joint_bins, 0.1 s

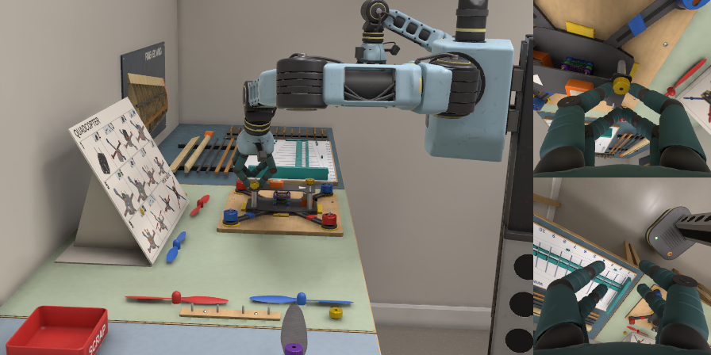R joints 117 98 -90 121 -80 114 70, 325 -424 254, 0 0 -100, -70 71 0, 42, tips 19 -29 131, 19 29 131, -19 29 131, -19 -29 131. L joints 93 31 -103 94 -89 58 92, 519 34 89, 16 -31 -94, 88 48 0, 15, tips 19 14 130, 19 -16 131, -19 -5 127, -19 6 127. Torso joints 724. Base. Camera 9 1534 509, 29 -92 -26, -95 -31 2

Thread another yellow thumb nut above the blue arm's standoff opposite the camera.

128 128 128 128 128 128 128 96 128 128 128 128 128 128 128 128 128 128 128 128 123 122 134 112 142 144 72 1 128 128 128 128 128 128 128 128 128 128 128 128 128 128 128 128
